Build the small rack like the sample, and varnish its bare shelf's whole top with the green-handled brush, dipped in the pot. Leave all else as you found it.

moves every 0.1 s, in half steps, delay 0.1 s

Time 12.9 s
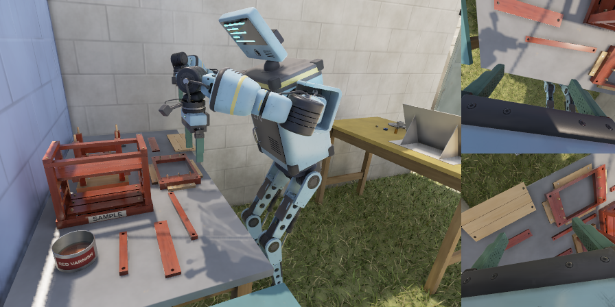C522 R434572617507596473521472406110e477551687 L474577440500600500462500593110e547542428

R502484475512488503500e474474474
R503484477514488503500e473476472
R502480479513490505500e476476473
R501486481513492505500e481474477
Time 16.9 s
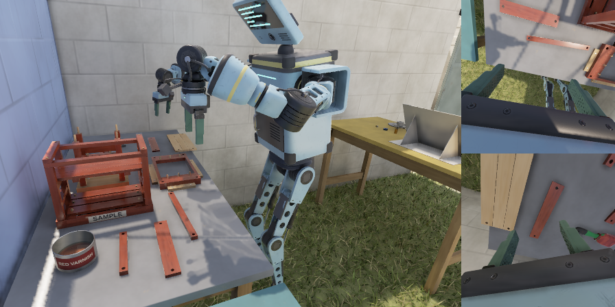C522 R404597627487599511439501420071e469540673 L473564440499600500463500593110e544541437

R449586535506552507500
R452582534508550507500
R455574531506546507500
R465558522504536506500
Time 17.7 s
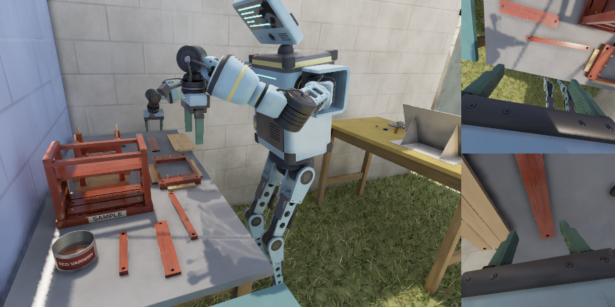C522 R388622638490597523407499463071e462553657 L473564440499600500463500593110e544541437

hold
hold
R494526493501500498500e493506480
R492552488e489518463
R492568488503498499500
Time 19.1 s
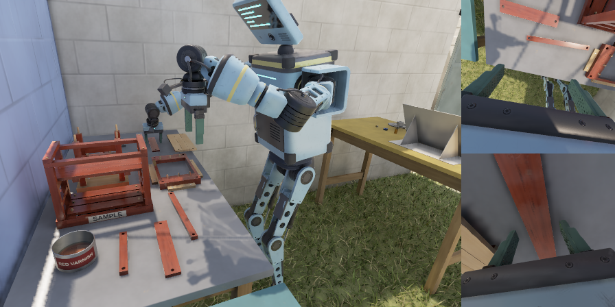C522 R386641635490596524407500462071e461562645 L474564440499600500463500593110e544541436

R500508500
R501512498
R501512498
R500510500
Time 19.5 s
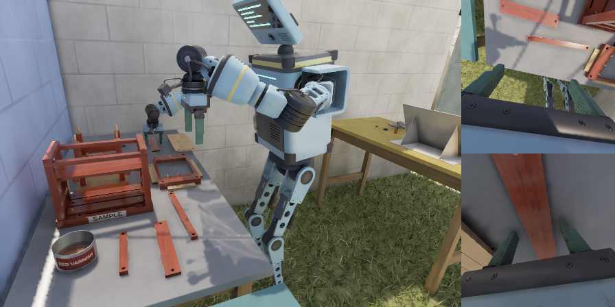C522 R386643635490596524407500462071e461563644 L474564440499600500463500593110e544541436

R500510500
R502510501
R500500500
hold
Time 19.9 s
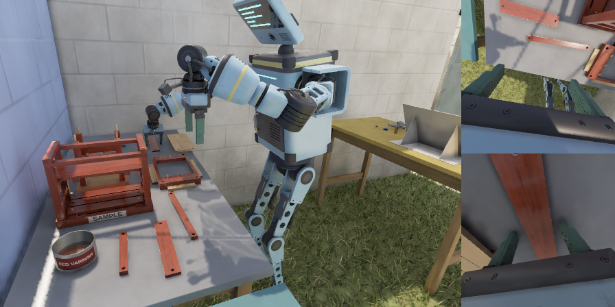C522 R386644635490596524407500462071e461564643 L474564440499600500463499593110e544541436

hold
hold
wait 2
R500498500
R500498500500500500460
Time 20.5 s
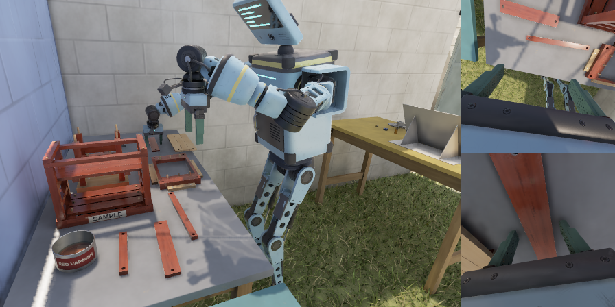C522 R386644635490596524407500462071e461564643 L474564440499600500463500593110e544541436

R500498500500500500460
R500498500500500500460
R500498500500500500460
R500500500500500500490
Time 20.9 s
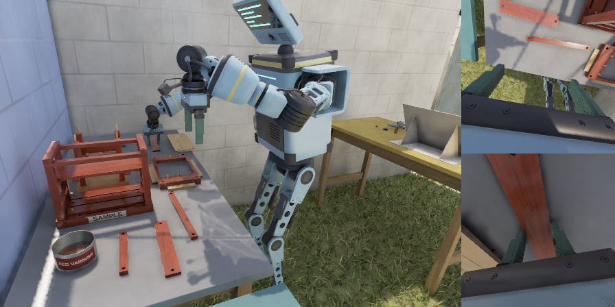C522 R386644635490596524407500462042e461564644 L474564440499600500463500593110e544541436

R500500500500500500490
R500500500500500500490
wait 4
R501474498
R503450493
R512438466
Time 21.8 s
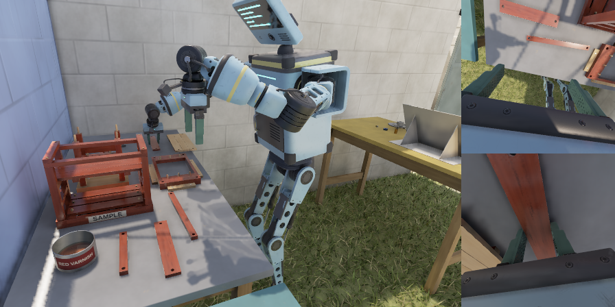C522 R386640635490596524407500462042e461563645 L473564440499600500463500593110e544541436

R526446437
R535460415
R538474405e493486486
R538482401498500499500e491490475
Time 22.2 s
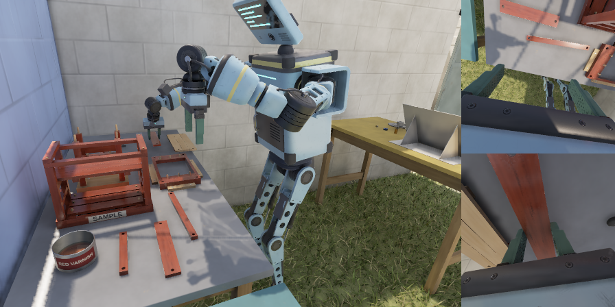C522 R392630621490596525407500462042e460557649 L474564440499600500463500593110e544541436

R540482402e489494468
R541486400e491500459
R541490400e491502453
R541492400e491504447
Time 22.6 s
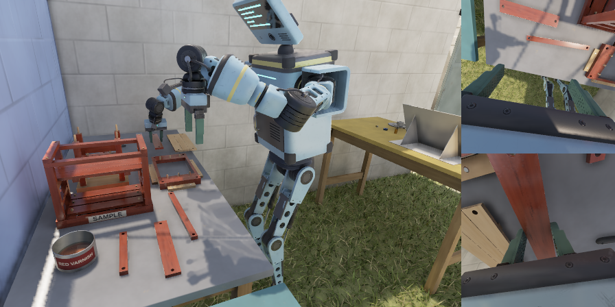C522 R401627599490597524407500462042e458556643 L474564440499600500463500593110e544541436

R542494401e493504443
R542496401e495506438
R540498402e497506432
R541498400498502499500e501506427
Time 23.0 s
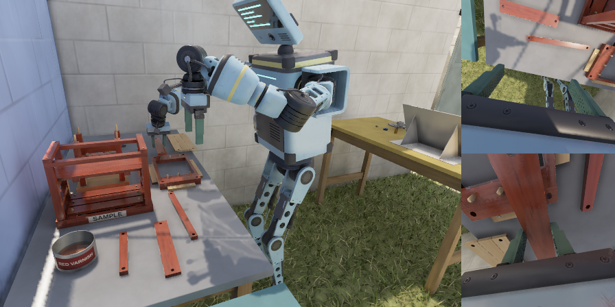C522 R410625578490597524407500462042e457557630 L474564440499600500463500593110e544541436

R542496401e505504424
R542496401e509504419
R542498401e515504415
R540500406e519504417
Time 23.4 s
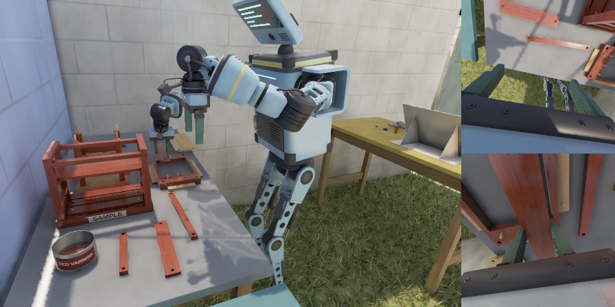C522 R420625556491597524407500463042e458558614 L474564440499600500463500593110e544541436

R533504418e522506425
R523522449e519512447
R509530478e513514473
R502522496e506510491
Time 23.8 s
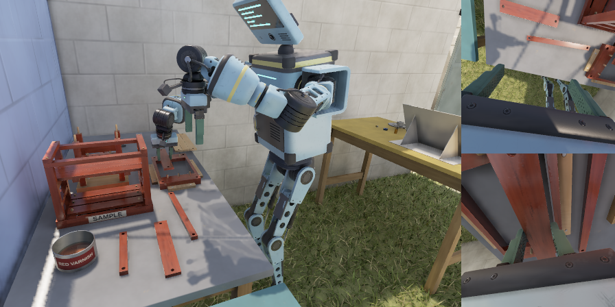C522 R426627542490597524407500463042e462559598 L474564439499600500463500593110e544541437

Re501506498
hold
hold
R500500500501500498500
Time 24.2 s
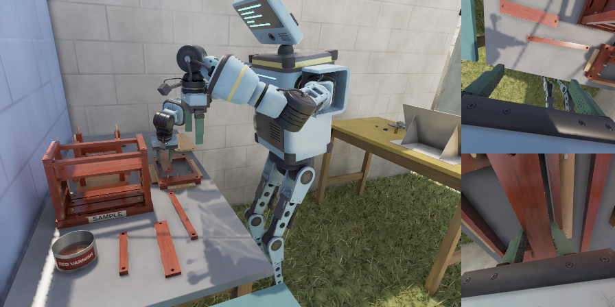C522 R426629542490597524407500463042e463561597 L473564440499600500463500593110e544541437

R497500497
R496500494
R495500491
R495500491
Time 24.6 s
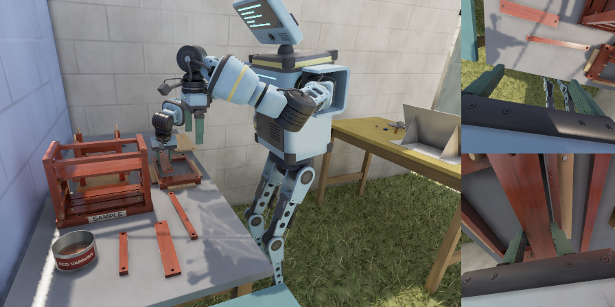C522 R425629541491597524407501463042e464561596 L473564440499600500463500593110e544541436

R496502494
R497506497
R500510500
R500510500
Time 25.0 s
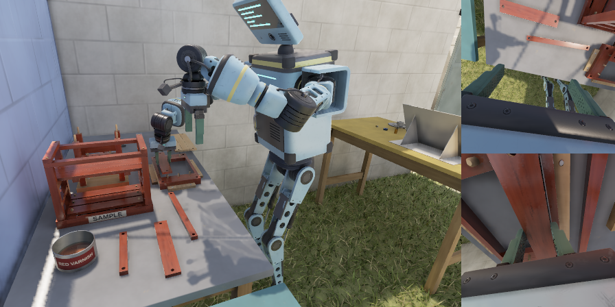C522 R424630540491597524407500463042e465561593 L474564440499600500463500593110e544541436

R500510500
R500510500
R500510500
R500510500
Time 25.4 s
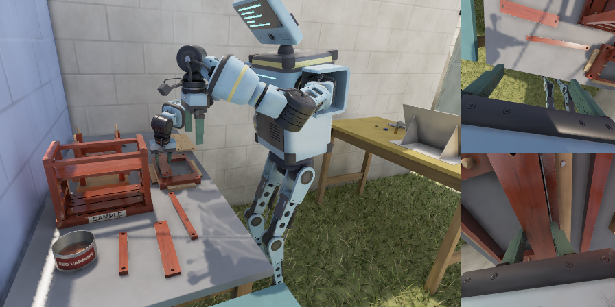C522 R424633540491597524407500463042e466562592 L474564440499600500463500593110e544541436

R500510500
R500510500
R502510501
R502510501
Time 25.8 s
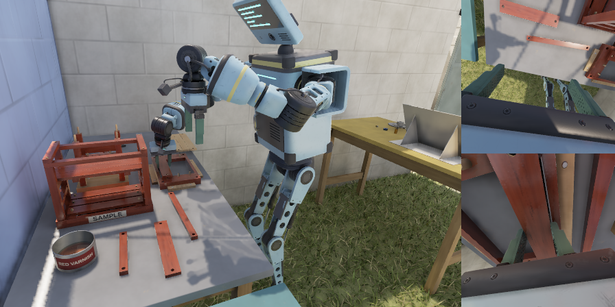C522 R424635540491597524407500463042e466563592 L473564440499600500463500593110e544541436

R500510500
R500510500
R500514500
R500500500500500500500
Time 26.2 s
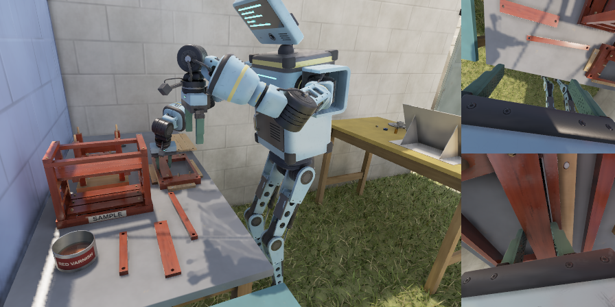C522 R424636540490596524407500463042e467564591 L474564440499600500463500593110e544541437

hold
hold
hold
hold
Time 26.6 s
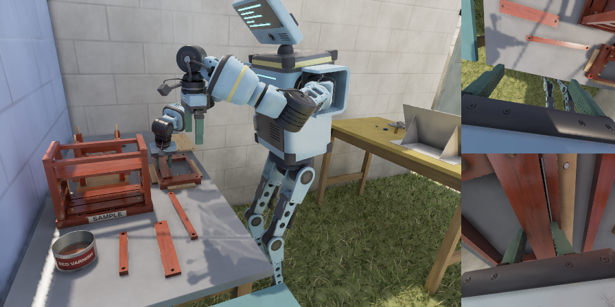C522 R424636539490596524407500463042e467564591 L473564440499600500463500593110e544541436

hold
R500500500499500497514
hold
hold
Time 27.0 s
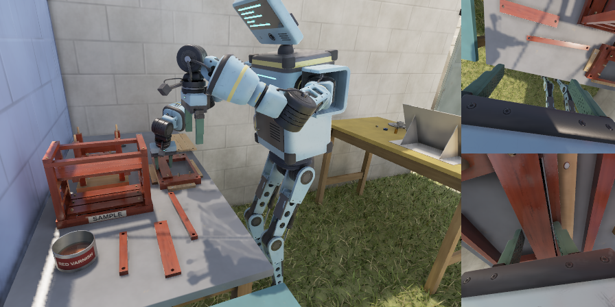C522 R424636540491597524407501463056e467564591 L474564440499600500463500593110e544541436

hold
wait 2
R500476500 L500500500
R498450506
R492432525496500500500
